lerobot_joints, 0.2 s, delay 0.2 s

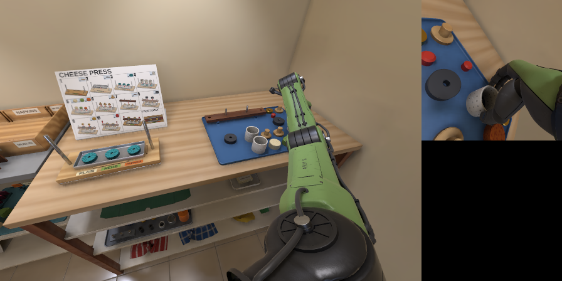R joints 49 62 45 -94 44, 362 -763 919, -24 3 -97, -13 -99 0, 52, tips 15 13 124, 24 79 125, 7 79 125, -10 41 63. Torso joints 588. Base. Head -38 41. Camera 117 -52 1352, 59 -46 -66, -61 -79 0
{"j1.pos": 48.5, "j2.pos": 61.7, "j3.pos": 45.0, "j4.pos": -94.4, "j5.pos": 44.1, "grip.pos": 54, "thumb_x.pos": 15.3, "thumb_y.pos": 12.6, "thumb_z.pos": 124.2, "index_x.pos": 23.6, "index_y.pos": 79.1, "index_z.pos": 125.2, "middle_x.pos": 6.5, "middle_y.pos": 79.4, "middle_z.pos": 125.2, "ring_x.pos": -9.9, "ring_y.pos": 40.7, "ring_z.pos": 62.9, "t1.pos": 588.4, "forward.pos": 0.0, "left.pos": 0.0, "turn_left.pos": 0.0, "pan.pos": -37.9, "tilt.pos": 41.3}

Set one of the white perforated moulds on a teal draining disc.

{"j1.pos": 50.9, "j2.pos": 60.7, "j3.pos": 56.8, "j4.pos": -102.6, "j5.pos": 36.0, "grip.pos": 38, "thumb_x.pos": 15.9, "thumb_y.pos": 27.5, "thumb_z.pos": 122.3, "index_x.pos": 22.9, "index_y.pos": 71.1, "index_z.pos": 124.2, "middle_x.pos": 6.6, "middle_y.pos": 70.5, "middle_z.pos": 123.3, "ring_x.pos": -9.9, "ring_y.pos": 40.8, "ring_z.pos": 58.9, "t1.pos": 588.4, "forward.pos": 0.1, "left.pos": 0.0, "turn_left.pos": 0.0, "pan.pos": -37.7, "tilt.pos": 41.3}
